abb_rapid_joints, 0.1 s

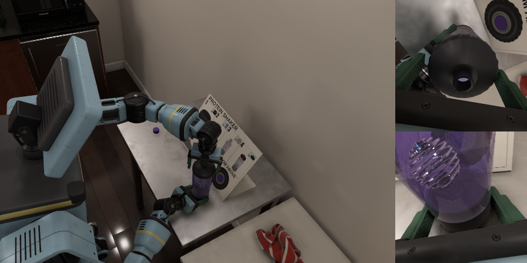R joints 29 6 -49 85 -25 -40 -131, 542 15 16, 88 29 -39, 32 -95 2, 79. L joints 94 4 -83 58 -96 94 -70, 542 19 197, 0 0 -100, 84 -55 0, 106. Torso joints 520. Base. Camera 160 -641 1191, 32 62 -72, 92 -37 8
T_ROB_R: MoveAbsJ [28.7,6.3,-49.1,84.8,-24.7,-40.2,-130.9], vmax, fine, tool0;
T_ROB_R: g_MoveTo 78.6;
T_ROB_L: MoveAbsJ [93.9,4.2,-83.5,57.8,-95.6,94.0,-70.1], vmax, fine, tool0;
T_ROB_L: g_MoveTo 105.6;
Set_torso [519.9];
Set_base [0.0,0.0,0.0];

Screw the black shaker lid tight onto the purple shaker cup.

T_ROB_R: MoveAbsJ [28.6,6.3,-49.1,84.9,-24.8,-40.2,-130.8], vmax, fine, tool0;
T_ROB_R: g_MoveTo 68.9;
T_ROB_L: MoveAbsJ [93.5,3.9,-82.8,57.2,-96.1,94.3,-40.9], vmax, fine, tool0;
Set_base [-0.1,0.0,0.0];
